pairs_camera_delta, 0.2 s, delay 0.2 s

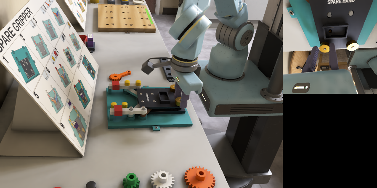R 100 5 791, -7 83 55, -27 -55 79, 31. Camera 1337, 7 -83 -55

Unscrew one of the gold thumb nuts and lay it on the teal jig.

position x=+8 y=-9 z=-4 rotation rx=-1.9 ry=+22.5 rz=+15.1
